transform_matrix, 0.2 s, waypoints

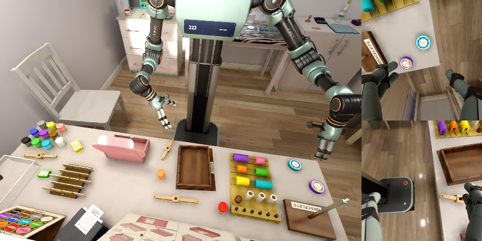R 351 -136 137, 0 64 -77, 100 -1 0, 126, tips 0 -85 139, 12 84 140, -12 84 141. L 469 535 181, 7 14 -99, -95 31 -2, 90, tips 0 54 146, 12 -53 147, -12 -53 147. Base. Camera 983 11 817, -66 -10 -74, -16 99 1
right matrix: 0.005 1.000 0.004 0.351 0.767 -0.007 0.642 -0.136 0.642 0.000 -0.767 0.137; gripper: 0.126; thumb: 0.000 -0.085 0.139; index: 0.012 0.084 0.140; middle: -0.012 0.084 0.141
left matrix: -0.305 -0.950 0.070 0.469 -0.940 0.312 0.140 0.535 -0.155 -0.023 -0.988 0.181; gripper: 0.090; thumb: 0.000 0.054 0.146; index: 0.012 -0.053 0.147; middle: -0.012 -0.053 0.147
base: 0.000 0.000 0.000

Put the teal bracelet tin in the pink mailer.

right matrix: 0.005 1.000 0.003 0.351 0.763 -0.006 0.647 -0.137 0.647 -0.001 -0.763 0.137
left matrix: -0.581 -0.812 0.054 0.468 -0.806 0.583 0.102 0.530 -0.114 0.016 -0.993 0.162
base: 0.000 0.001 0.000
